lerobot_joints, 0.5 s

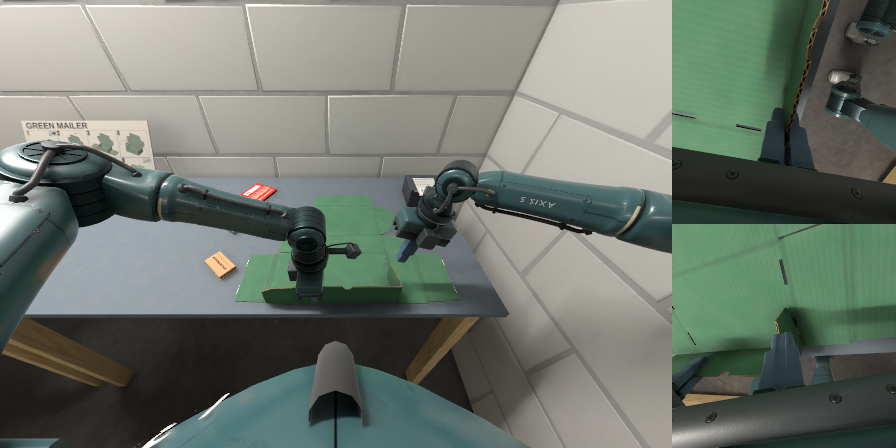R joints 86 49 -93 105 -86 72 -124, 450 -156 104, 0 26 -97, -2 -97 -26, 0. L joints 94 21 -113 108 86 -69 -4, 386 48 43, 1 1 -100, -100 0 -1, 3. Torso joints 375. Base. Head 0 42. Camera 112 0 509, 74 0 -67, 0 -100 0
{"right_j1.pos": 85.9, "right_j2.pos": 48.6, "right_j3.pos": -93.0, "right_j4.pos": 105.2, "right_j5.pos": -85.8, "right_j6.pos": 72.4, "right_j7.pos": -123.7, "right_grip.pos": 0, "left_j1.pos": 94.0, "left_j2.pos": 21.2, "left_j3.pos": -113.0, "left_j4.pos": 107.5, "left_j5.pos": 86.4, "left_j6.pos": -68.6, "left_j7.pos": -3.9, "left_grip.pos": 2, "t1.pos": 374.7, "forward.pos": 0.0, "left.pos": 0.0, "turn_left.pos": 0.0, "pan.pos": -0.1, "tilt.pos": 42.1}

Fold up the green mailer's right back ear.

{"right_j1.pos": 93.8, "right_j2.pos": 37.6, "right_j3.pos": -90.0, "right_j4.pos": 71.6, "right_j5.pos": -78.8, "right_j6.pos": 86.7, "right_j7.pos": -131.8, "right_grip.pos": 0, "left_j1.pos": 92.3, "left_j2.pos": 39.1, "left_j3.pos": -107.6, "left_j4.pos": 116.2, "left_j5.pos": 88.6, "left_j6.pos": -56.9, "left_j7.pos": -14.5, "left_grip.pos": 0, "t1.pos": 374.2, "forward.pos": 0.0, "left.pos": 0.0, "turn_left.pos": 0.0, "pan.pos": -0.1, "tilt.pos": 42.1}
